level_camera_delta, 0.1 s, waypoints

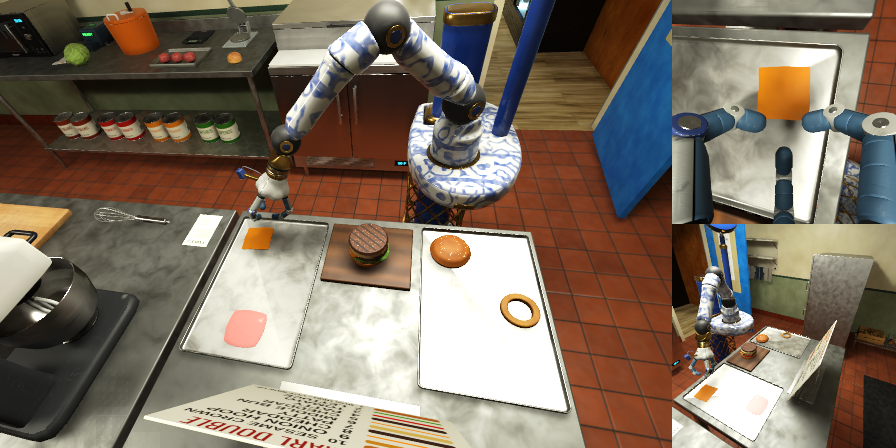R -278 665 627, -44 89 -15, 49 37 78, 38, tips 0 -27 133, 23 14 133, -23 13 133. Base. Camera 755, -8 75 65, 99 10 0

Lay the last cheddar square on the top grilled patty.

R497527493506501484501t500500500i500500500m500500501 B500501500
